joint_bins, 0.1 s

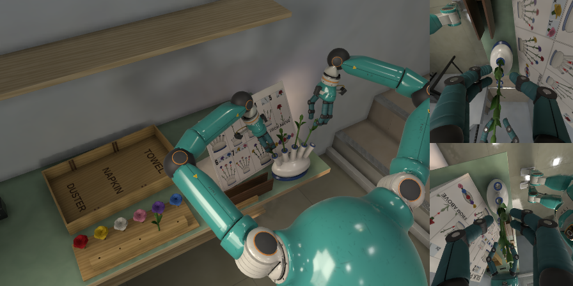R joints 148 81 -102 94 -49 90 45, 490 -227 254, -8 25 -96, -99 5 10, 28, tips 0 -22 146, 12 23 147, -12 23 147. L joints 126 51 -74 91 -62 74 64, 502 -36 199, -7 -44 -90, 100 -8 -3, 29, tips 0 23 146, 12 -24 147, -12 -23 147. Torso joints 376. Base. Camera -321 531 1159, 66 -29 -70, -41 -91 -1

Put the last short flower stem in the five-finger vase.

128 128 128 128 128 128 128 57 128 128 128 128 128 128 128 128 128 128 128 128 127 128 129 127 57 128 128 128 128 128 128 128 128 128 128 128 128 128
